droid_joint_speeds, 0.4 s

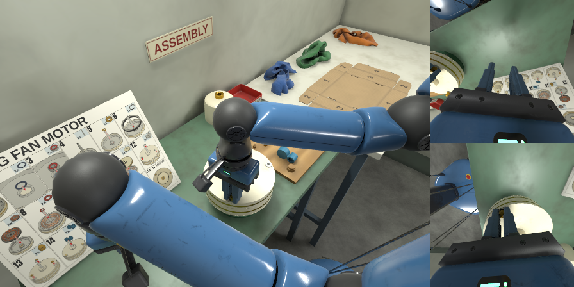R joints -45 19 82 0 -101 124, 410 121 123, -1 0 -100, 98 20 0, 12. L joints 23 3 112 7 -111 -50, 440 340 176, 13 -7 -99, 50 87 0, 34. Torso joints 788. Base. Camera 198 372 618, 51 -49 -71, -72 -70 -3

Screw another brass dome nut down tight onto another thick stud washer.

[0.00, -0.01, 0.01, 0.00, 0.00, 1.33, 1.00, 0.00, 0.00, 0.00, 0.00, 0.00, 0.00, 0.64, 0.000, 0.000, 0.000, 0.000]
